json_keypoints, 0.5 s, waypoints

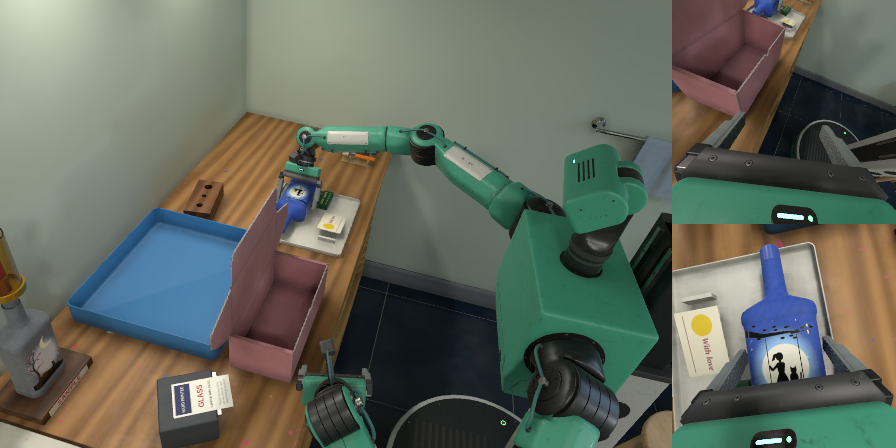R 732 -470 38, 3 47 -88, 100 -4 1, 110. L 479 207 143, 9 -79 -60, -98 -16 7, 110. Base. Camera 452 813 995, 9 -78 -62, -97 -20 11
{"right": {"points": [728.9, -525.8, 143.9, 667.4, -466.8, 37.4, 797.2, -472.4, 38.5]}, "left": {"points": [468.1, 302.0, 215.1, 414.7, 196.0, 147.7, 542.7, 217.2, 138.3]}, "base": [0.0, 0.0, 0.000]}

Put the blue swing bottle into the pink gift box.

{"right": {"points": [728.6, -525.8, 146.1, 683.0, -467.4, 39.8, 780.9, -471.7, 40.6]}, "left": {"points": [468.0, 302.0, 215.2, 414.6, 196.1, 147.7, 542.6, 217.3, 138.4]}, "base": [0.0, 0.0, -0.001]}
